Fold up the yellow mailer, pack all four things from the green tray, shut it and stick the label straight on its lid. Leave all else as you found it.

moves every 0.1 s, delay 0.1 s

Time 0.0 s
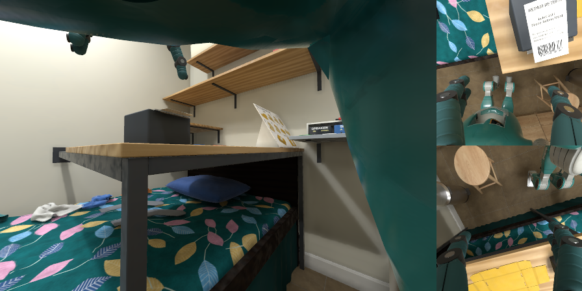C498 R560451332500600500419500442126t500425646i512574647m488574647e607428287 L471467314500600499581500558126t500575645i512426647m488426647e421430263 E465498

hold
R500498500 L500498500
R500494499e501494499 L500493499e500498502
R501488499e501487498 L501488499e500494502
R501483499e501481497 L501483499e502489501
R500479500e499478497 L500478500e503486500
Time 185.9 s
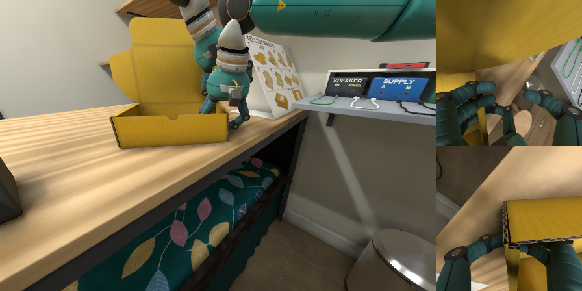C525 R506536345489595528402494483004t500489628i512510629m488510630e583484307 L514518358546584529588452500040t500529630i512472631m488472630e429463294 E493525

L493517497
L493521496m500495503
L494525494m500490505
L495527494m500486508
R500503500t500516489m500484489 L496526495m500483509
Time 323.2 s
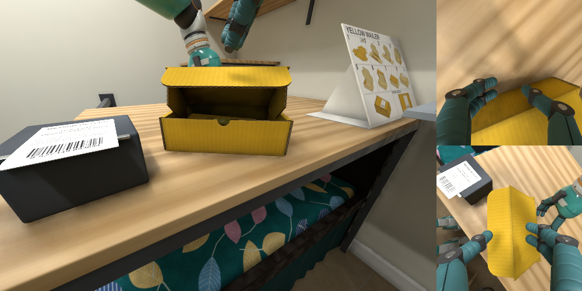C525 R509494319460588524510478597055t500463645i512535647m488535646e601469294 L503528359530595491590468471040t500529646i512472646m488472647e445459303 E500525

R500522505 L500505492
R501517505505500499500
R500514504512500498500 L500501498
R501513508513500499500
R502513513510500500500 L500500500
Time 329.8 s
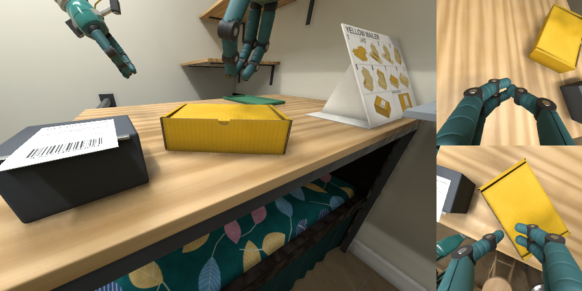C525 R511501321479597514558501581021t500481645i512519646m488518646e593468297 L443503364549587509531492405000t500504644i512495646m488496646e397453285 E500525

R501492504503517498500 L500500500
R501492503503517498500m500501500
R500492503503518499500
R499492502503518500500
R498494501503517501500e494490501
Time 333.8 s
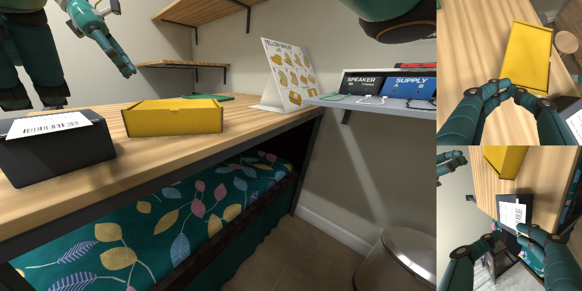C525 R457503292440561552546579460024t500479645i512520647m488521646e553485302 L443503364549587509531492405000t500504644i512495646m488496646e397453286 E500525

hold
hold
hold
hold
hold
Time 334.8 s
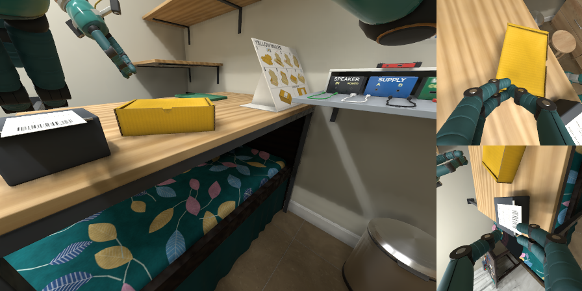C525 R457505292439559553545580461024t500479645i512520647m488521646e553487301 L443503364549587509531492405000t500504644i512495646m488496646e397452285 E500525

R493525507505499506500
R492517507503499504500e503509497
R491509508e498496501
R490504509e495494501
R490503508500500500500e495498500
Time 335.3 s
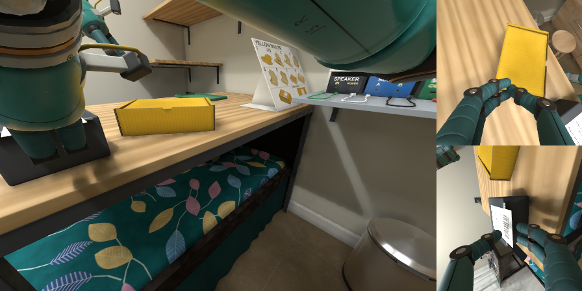C525 R453516296434550556538586467024t500479645i512520647m488521646e556495299 L443503364549587509531492405000t500504644i512495646m488496646e397452285 E500525

R494502504e497500500
hold
R500500500
hold
Rt500504500i500496500m500496500
R499500500i500495500m500495500
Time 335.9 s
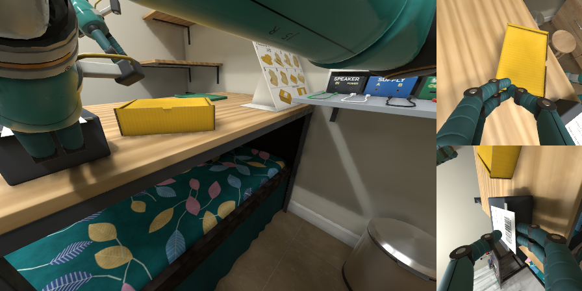C525 R450517299434550556538587467024t500479645i512520647m488520646e554494299 L443503364549587509531492405000t500504644i512495646m488496646e397452285 E500525

R498501501t500505500i500495500
R498502501t500505500i500495500m500495500e498496501
R499502500t500504500i500495500m500495500e498494501
R499501500t500505500i500495500m500495500e499496500
Rt500505500i500495500m500495500e499499500
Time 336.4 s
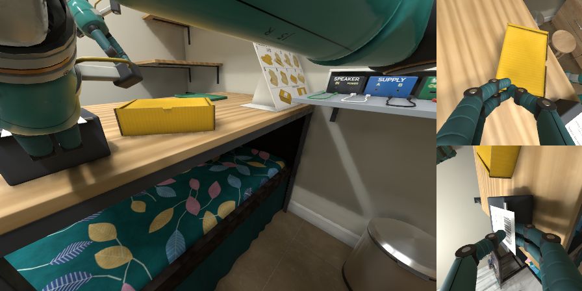C525 R449518299434550556538587467010t500486645i512513647m488513647e554493300 L443503364549587509531492405000t500504644i512495646m488496646e397453285 E500525

R500501500t500505500i500495500m500495500
Rt500505500i500495500m500495500
Rt500505500i500495500m500495500
Rt500501499i500498499m500499499
Rt500505497i500496498m500496498
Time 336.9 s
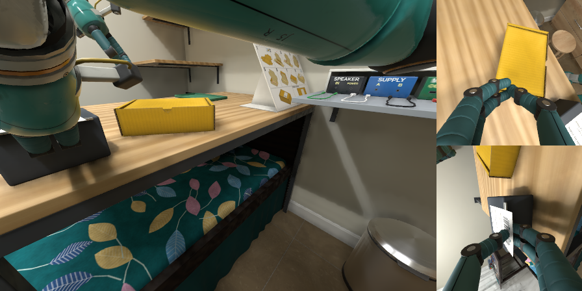C525 R449518299434550556538587467000t500492646i512507647m488508647e554493300 L443503364549587509531492405000t500504644i512495646m488496646e397452285 E500525

Rt500509495i500493496m500494496
Rt500510495m500493497
Ri500493496
R501499499t500510496i500493497
R503491498
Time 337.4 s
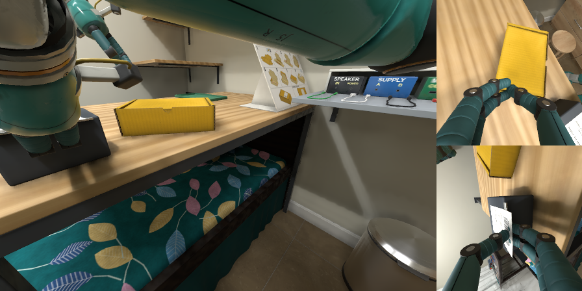C525 R449518299434550556538587467000t500492645i512506646m488506646e554493300 L443503364549587509531492405000t500504644i512495646m488496646e397452285 E500525

R505482496
R510473492499500498500
R513467490498501497500e499475505
R517463490497502497500e501471506
R521463494497503497500e504473505
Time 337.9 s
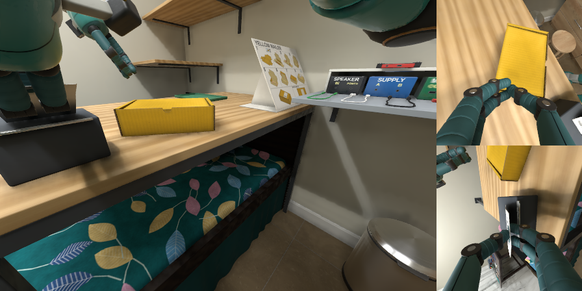C525 R454505295436553556540585465000t500493645i512506646m488507646e554486301 L443503364549587509531492405000t500504644i512495646m488496646e397453285 E500525

R519476516498509498500e508482503
R515490539499515499500
R513499550499517499500
R512502552499517499500
R511501552499517499500
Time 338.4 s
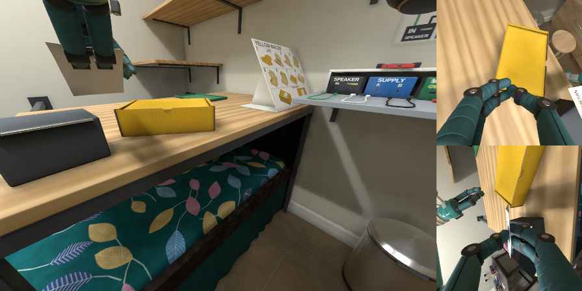C525 R463497311451557566533582454000t500493645i512506646m488507646e558478303 L443504364549587509531492405000t500504644i512495646m488496646e397453285 E500525

R511500552500517499500
R511500552500517500500e498494501
R511501551500517500500
R512501551500517499500
R510500548500516499500
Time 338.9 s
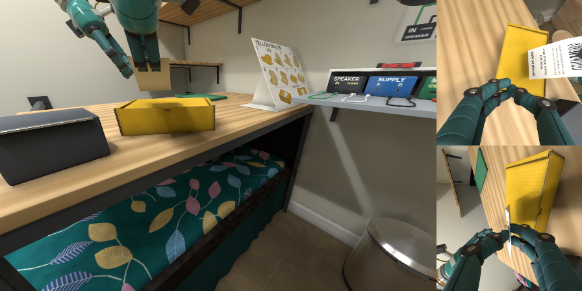C525 R470497340476559577517581444000t500493645i512506646m488507646e558476303 L443503364549587509531492405000t500504644i512495646m488496646e397452285 E500525

R506500529500510500500
hold
hold
R500500499
R500502501 L501500500499499500500
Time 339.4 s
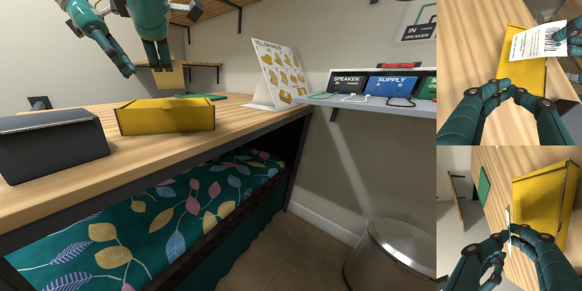C525 R473497351486559580510581442000t500493645i512506646m488507646e555475303 L443503364549587509531492405000t500504644i512495646m488496646e397452285 E500525

R498510503498501500500 L504501501497493501500t500505501i500496501m500495501
R496519505495502499500 L507503502494486503500t500514502i500488501m500486501
R496522505494502499500 L509503502493483504500t500520502i500484501m500481501
R497520503494501499500 L510503502493483503500i500486500m500484500
R499517501495501499500 L509503502493483503500t500509500
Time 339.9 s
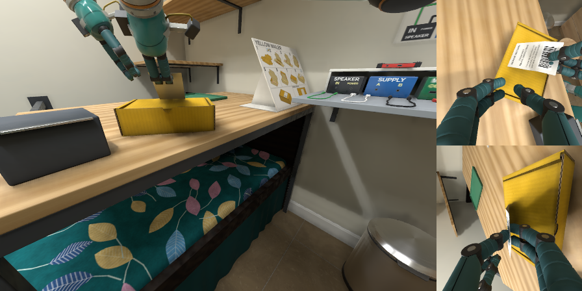C525 R472505353488564576510577436000t500493645i512506646m488507646e552477302 L446504364543590511550486415019t500519646i512483647m488483647e399451286 E500525

R500515499495500499500 L509503502492483503500
R500514498494500499500 L509503502492483503500m500499500
R500513498494500500500 L509504502493483504500t500499500
R500508498 L509502502493483504500t500499500
L509503502493483503500
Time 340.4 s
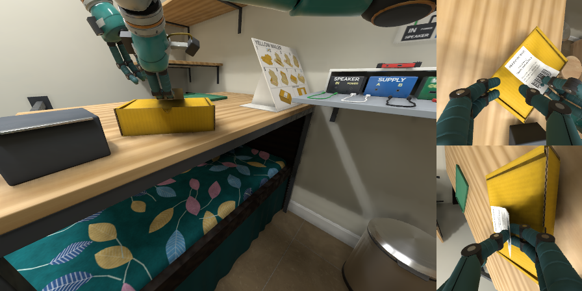C525 R471513352489572569510569429000t500493645i512506646m488507646e551481302 L451506365534594510576479438030t500524646i512477646m488476647e404448289 E500525

L509503502493483503500e515494507
L509504502492483503500e518493507
L510503503493483503500e518495507
L510503503493483503500e518499508
L509503502492483504500
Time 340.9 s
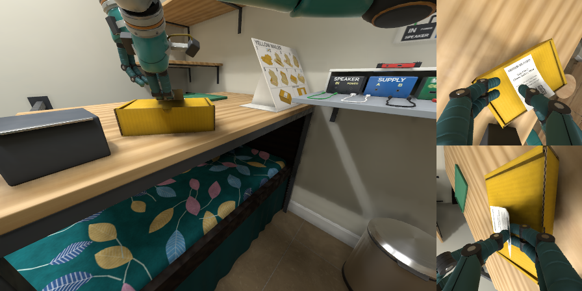C525 R471513352489572569510570429000t500493645i512506646m488507646e551481302 L456508367525597507593478470030t500524645i512477646m488477647e413446293 E500525

L508504502492483504500
L509503502493483503500
L508503502494484503500
L505501501496490502500
hold
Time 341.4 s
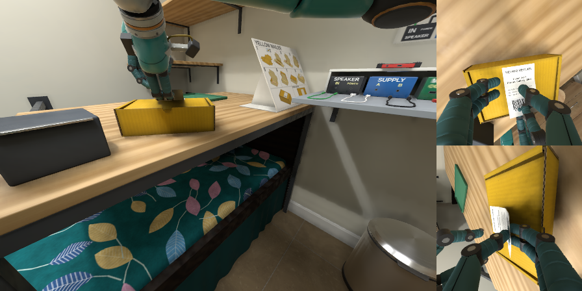C525 R471513352489572569510570429000t500493645i512506646m488507646e551481302 L460510368518598500598482502030t500524645i512477646m488477647e423447297 E500525

hold
hold
L506505501500496504500
R500500499 L513510501500493507500
R500500498500499500500 L517511501499492509500
R499500498 L515511501499491509500
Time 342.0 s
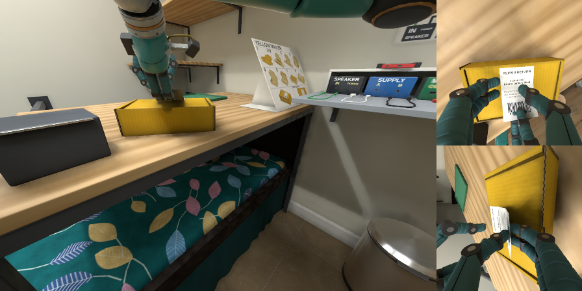C525 R471513352489572569510570429000t500493645i512506646m488507646e551481302 L463512368513599500599487509030t500524645i512477646m488477647e428447298 E500525

L512511500500493507500
L508510500500495504500
L504508500500497502500
L501508501500499502500
L500509500500499501500
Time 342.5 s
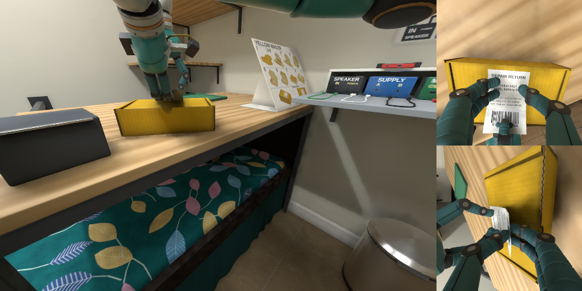C525 R471513351489572569511570429000t500493645i512506646m488507646e551481302 L468517368502600500598498521030t500524645i512477646m488477647e436449300 E500525

L500508500
L500507500
hold
R500500500
hold
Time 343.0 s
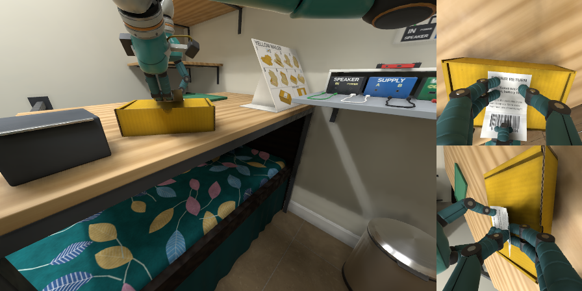C525 R471513351489572569511570429000t500493645i512506646m488507646e551481302 L468519368500600500598500522029t500524645i512477646m488478646e437450301 E500525

Rt500507497i500495498m500495498 L500507500500500500500
Rt500502499i500498499m500498499 Lt500501500
Rt500499500i500501500m500501500 Li500500501m500499502
Rt500498500i500502500m500502500
Rt500497500i500504500m500503500
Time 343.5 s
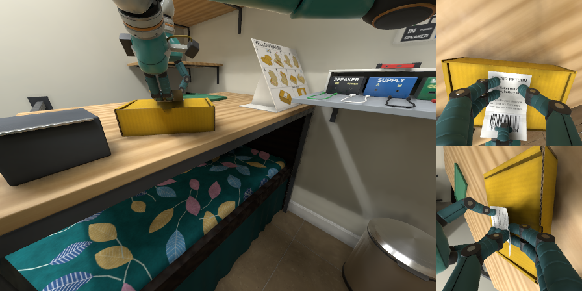C525 R471513351489572569511570429000t500492645i512507646m488508646e551481302 L468519368500600500598500522029t500524645i512477646m488477646e437450301 E500525

Rt500496500i500505500m500504500 Li500499501m500498502
Rt500489500i500513499m500512499
Rt500489500i500513499m500512499
Ri500512499m500511499 L500507500
Ri500509499m500507500
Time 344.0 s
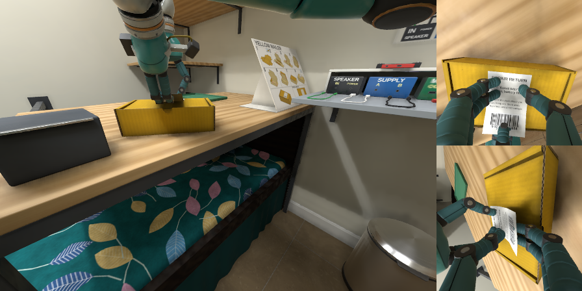C525 R471513351489572569511570429019t500483645i512517646m488519646e551481302 L468519368500600500598500522029t500524645i512478647m488478646e438450301 E500525

Lm500497501
Ri500504500m500499501 Li500498500
Rm500496500
Ri500501500m500495500
R500499499 Lt500500501
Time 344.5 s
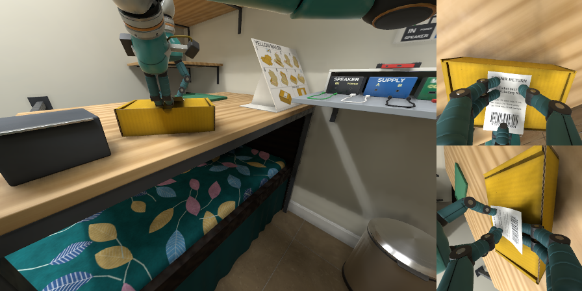C525 R471513352489572569511570429028t500479645i512524646m488525647e551481302 L469519368500600500598500522030t500524645i512477646m488477646e437450301 E500525

R500498499i500497500m500497500
R500499498i500496500m500498500
R501499494 Li500499501
R502499489 Lm500498502
R502499486
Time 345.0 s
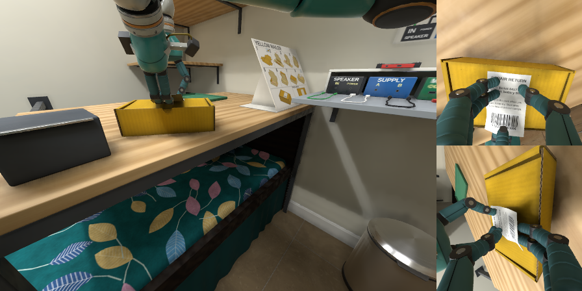C525 R471513350489572569511570429024t500479645i512521646m488519647e551481302 L469519368500600500598500522030t500524646i512477646m488477646e437450301 E500525

R504499484499499499500 Lt500501500m500499501
R510496484496499499500m500503499
R519492485492499499500
R531488489489500498500i500499501
R541487495487500497500m500501500
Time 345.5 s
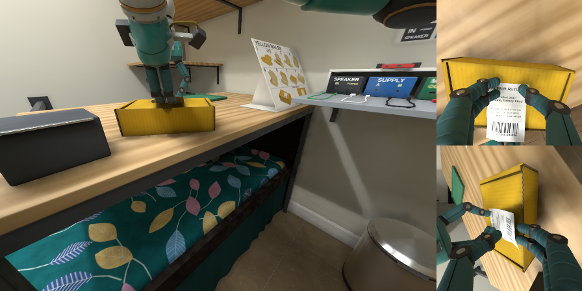C525 R476511342489575565512566426024t500479645i512521646m488519646e556481303 L469519368500600501598500522029t500524646i512477647m488478647e437450301 E500525

R546485503487500498500 Lt500501500
R549483510489500498500 Lm500497501
R550482514490500498500
R549483516490500498500
R549483516491501498500 Lt500501500
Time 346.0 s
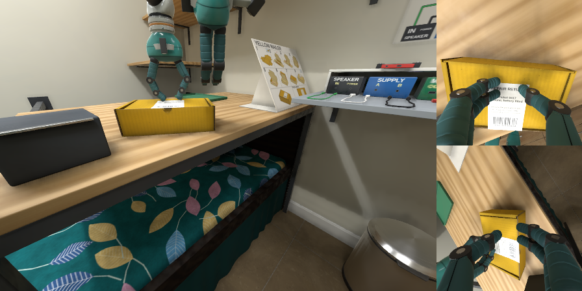C525 R501502344492588547515548414024t500479645i512520647m488520646e575476302 L468519368500600501598500522029t500524645i512477647m488477647e437450301 E500525

R546484515492501498500e530477493
R528490510495500499500e520479495
R509497504498500499500
R500501501
hold
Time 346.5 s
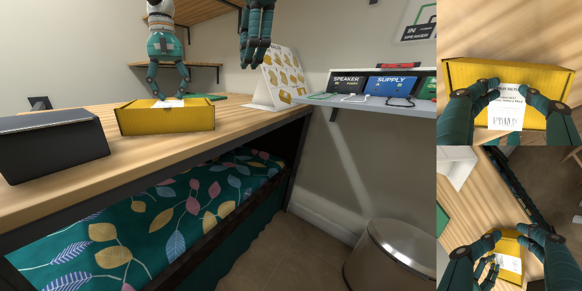C525 R520495349494593537515537408024t500479645i512520647m488520646e587468300 L468519368500600501598500522030t500524645i512477647m488477647e437450301 E500525

hold
hold
R499501502 Lm500496500
R499502502
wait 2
Lt500499500m500499501
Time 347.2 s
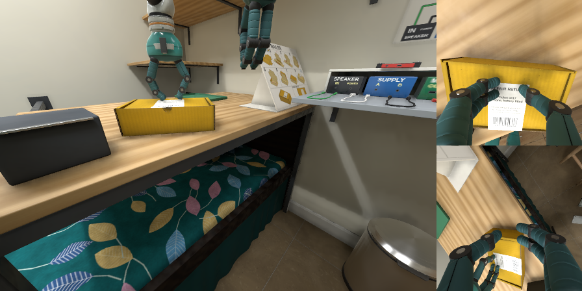C525 R520496349495593537515537409024t500479645i512520647m488520646e587468300 L468519368500600501598500522031t500525645i512477646m488475646e437449301 E500525

Lt500498500i500502500m500501500
L499501500499502500500t500502501i500497501m500496501
L499493499499503500500t500522505i500478505m500481504
R500500501 L500488497500507500500t500541503i500462503m500463503
L501488494501512501500t500546498i500459499m500461499
L502493492502516502500t500530496i500469496m500471497
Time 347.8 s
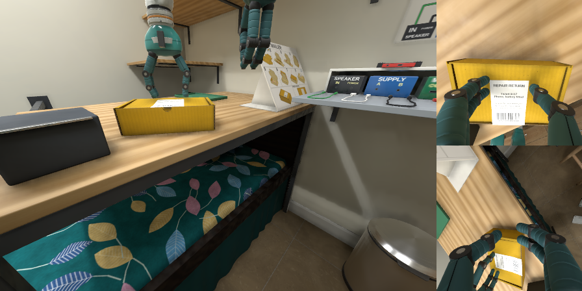C525 R520495349495593537515537408024t500479645i512520647m488520646e587467300 L468515367499600501599501514085t500552650i512451651m488450651e436448300 E500525

L502497493502517502500t500515496i500482496m500482496
L502498493501517502500m500491498
L501499493501517502500e495492497
L502499492501518502500e495492497
L502499492501517502500e494492496
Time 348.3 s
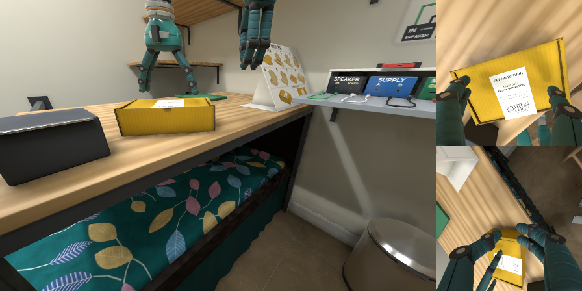C525 R520496349495593537515537409024t500479645i512520647m488520646e587468300 L469514363496600505598505481126t500575646i512427647m488426647e432443298 E500525

L501500492501517502500i500499500e493494497
L501498493502517502500
L502499492502517502500
L501498492501517503500
L501498492501517503500
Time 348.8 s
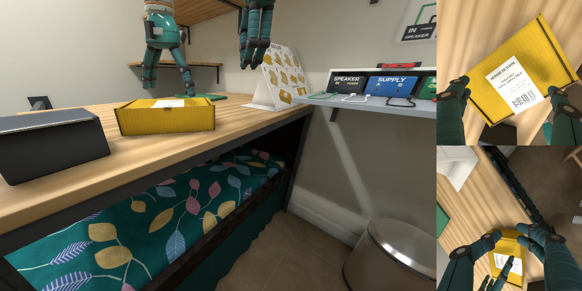C525 R520496349495593537515537408024t500479645i512520647m488520646e587468300 L470513359494599509588509453126t500575645i512426647m488426647e428439296 E500525

L501499493501517502500
L502499492501517502500
L502499492501517502500
L501499492501517502500
L501499492501517502500
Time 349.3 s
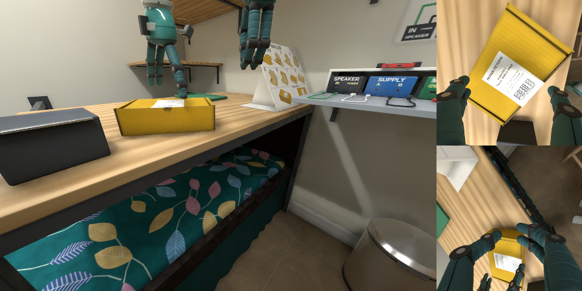C525 R520496349495593537515537408024t500479645i512520647m488520646e587468300 L471512355494599514565515425126t500575645i512426647m488426647e424437294 E500525

R497501503499500502500 L501499493502517502500
R493503507498499504500 L502499493502517502500
R486507514497499507500 L502501492501517502500
R478510521495499512500 L501502492501517502500e496497498
R473512526493499515500 L500505493501516502500
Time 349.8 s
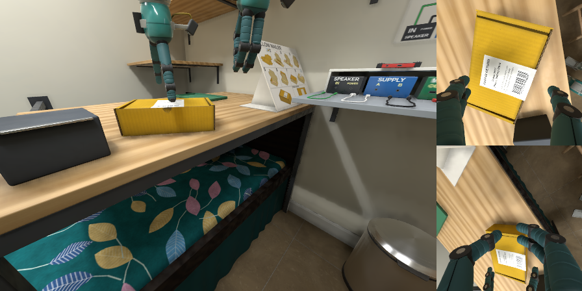C525 R515498354486593533513535407024t500479645i512520647m488520646e585469300 L472512350495598518536519409126t500575645i512426647m488426647e420436292 E500525

R472512527493498515500 L501507495501513502500
R472513526493498515500 L500511496500509501500
R472512526494499515500 L500512498500505500500
R473513522495499513500 L500512499500502500500
R475515517497499510500 L500511499
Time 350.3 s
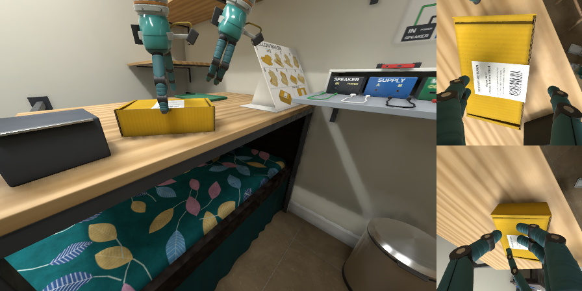C525 R499505368459589519508524403024t500479645i512520647m488520646e571475303 L472517348497598520518520404126t500575645i512426647m488426647e418437292 E500525

R478515510498499506500 L501510500
R482516502499500503500 L501508500
R487515498 L500506500
R493514498 L500506500
R496512499 L500506500
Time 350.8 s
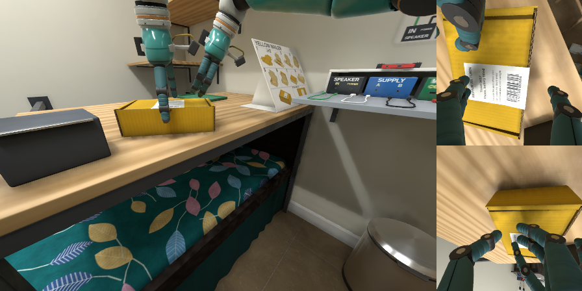C525 R489513371452586516507522403024t500479645i512520647m488520646e560478303 L472522348496598520518520404126t500575645i512426647m488426647e418440293 E500525

R498511500 L500505500
R500508500 L500504500
Ri500501500
Ri500503501
hold
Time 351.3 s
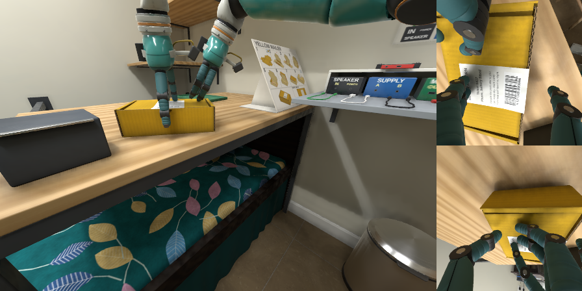C525 R488516370452586516507522403023t500479645i512517645m488520646e560480303 L472524348496598520518521404126t500575645i512426647m488426647e418441293 E500525

Ri500504502
hold
Ri500505502
Ri500505503 L499500502
Ri500506503
L500501501
Ri500507503
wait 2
Ri500508503 L500501501
hold
Ri500508503 L500501503m500501500
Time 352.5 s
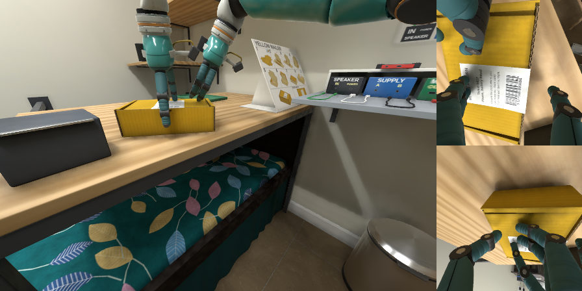C525 R488516370452586516507522403024t500479645i512518646m488520646e560480303 L472524348496598520518521404126t500575645i512426647m488426647e418441293 E500525

Ri500509504 L499501505
L498501506
L498501507500501500500
Ri500510503 L499501507i500501499
L499501506
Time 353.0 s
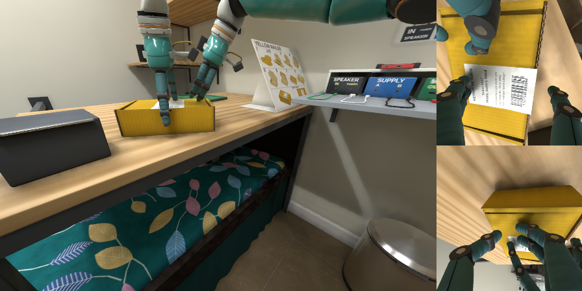C525 R488516371452586516507522403024t500479645i512518646m488520646e560480303 L471524351496598521517521404126t500575645i512426647m488426647e418442294 E500525

L499501506
Ri500511503 L499501506
L499500504
Lm500499500
Ri500511503 Li500499501
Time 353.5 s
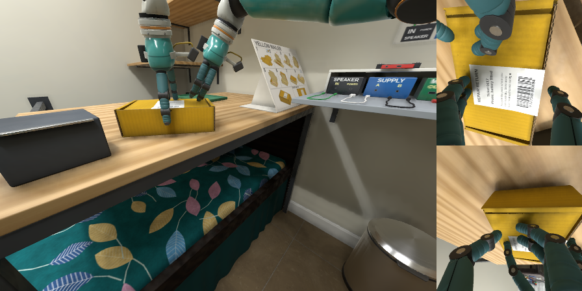C525 R488516371452586516507522403024t500479645i512519646m488520646e560480303 L471524353497598521517521404126t500575645i512427646m488426647e419443294 E500525

hold
Ri500512503 Lt500496500i500506501m500505500
L500498497501500500500t500488500i500513500m500513500
L501495493502499500500t500488500
Ri500512503 L501494493504499501500t500490500i500511500m500511500e499488495
L501494494506500501500t500493500i500511500m500511500
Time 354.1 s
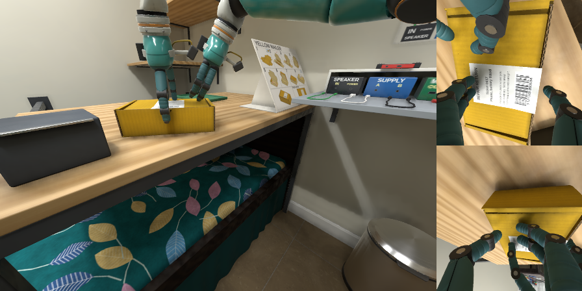C525 R488516371452586516507522403024t500479645i512519646m488520646e560480303 L471523351496597522517523404111t500565646i512437647m488437647e418441294 E500525

L502493494508500501500t500495500i500512500m500512500
Ri500512503 L501494494509500502500t500495500i500511500m500512500
L501493494510500502500t500494500i500512500m500512500
L502493493511500502500t500492499i500512500m500512500
Ri500513503 L502494493512500502500t500492499i500512500m500512500
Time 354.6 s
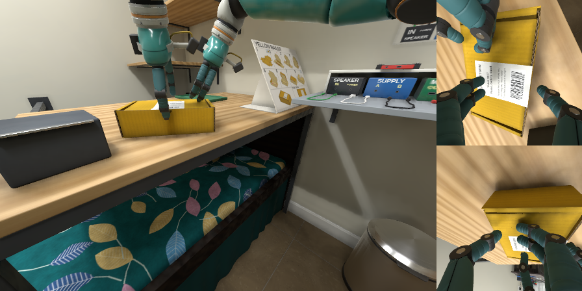C525 R488516371452586516507522403024t500479645i512519646m488520646e560480302 L472519348493592538517538409086t500556646i512453647m488453647e417435290 E500525

L501496493512500503500t500491500i500512500m500512500
L501497493511500503500t500491500i500512500m500512500
L501498493511500502500t500491500i500512500m500512500
L501499493511500501500t500491500i500512500m500512500
L501499494510500502500t500488500i500505500m500505500e506496500
